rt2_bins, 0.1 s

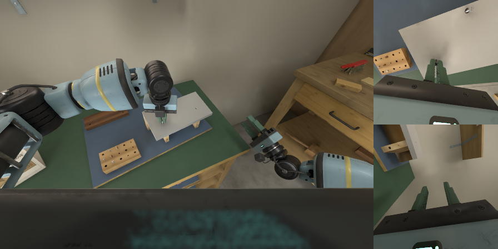R 471 -249 154, 84 51 19, -17 -9 98, 40. L 477 99 161, 14 10 -99, 3 -100 -9, 6. Base. Head 0 50. Camera 96 0 583, 64 0 -77, 0 -100 0

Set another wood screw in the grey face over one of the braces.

0 128 128 128 128 128 128 163 128 128 128 128 128 128 208 128 128 128 128 128
